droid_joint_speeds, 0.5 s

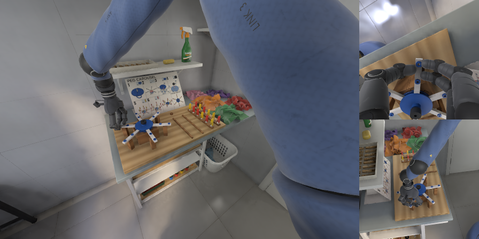R joints 136 -11 -133 92 -36 43 -158, 722 219 98, 0 -1 -100, 99 -11 1, 9, tips 0 -17 159, 15 14 160, -15 14 160. Torso joints 483. Base. Head -10 35. Camera 143 -16 516, 81 -14 -58, -17 -99 0

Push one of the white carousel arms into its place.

[0.01, 0.00, 0.00, 0.01, 0.00, 0.00, -0.01, 1.00, 0.000, 0.000, 0.000, 0.000, 0.000, 0.000, 0.000, 0.000, 0.000, 0.000, 0.000, 0.000, 0.000, 0.00, 0.00]
